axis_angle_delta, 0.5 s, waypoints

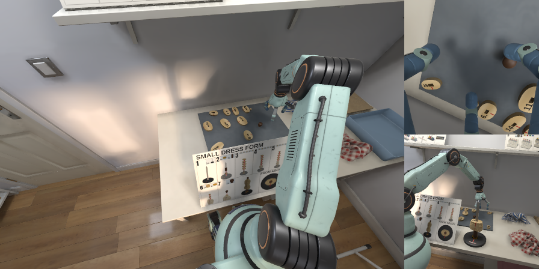R 508 -368 118, -3 -23 -97, 14 96 -23, 85, tips 0 -50 147, 44 26 147, -44 25 147. Base. Camera 42 194 725, 55 -13 -82, -22 -97 0

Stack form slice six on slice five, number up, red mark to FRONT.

position: 15.8 6.8 -5.1; rotation: -0.29 -0.04 0.96 30.1; gripper: 8.5; thumb: 0.0 0.0 0.0; index: -0.1 -0.1 0.0; middle: 0.0 0.0 0.0
base: 0.0 0.0 0.0
